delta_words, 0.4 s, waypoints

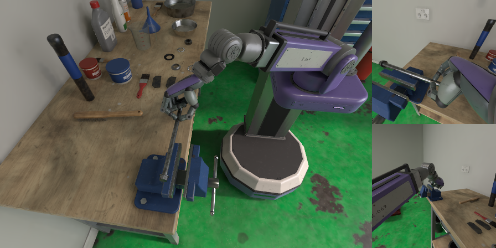R -40 422 335, -7 82 -56, -99 -1 11, 0, tips 18 37 106, 19 55 104, 7 33 70, -8 29 64, -17 31 56. Camera 1455, -3 79 61, 100 4 0

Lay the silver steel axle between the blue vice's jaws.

R right 23 down 12 near 45 tipaway 2 ccw 1 tipright 1t502519482i505479482m500500501r500500499l501500501
